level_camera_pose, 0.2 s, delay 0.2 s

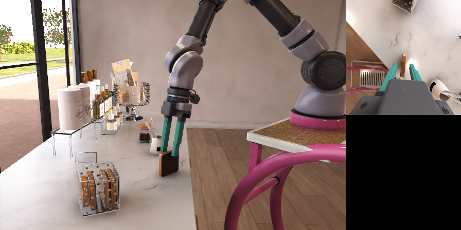R -3 285 760, -14 98 -14, -70 0 71, 34. Camera 358, 0 24 97, 100 -2 0
R499571440486598486430500571034

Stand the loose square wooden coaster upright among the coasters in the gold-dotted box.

R499571440486598486430500571000
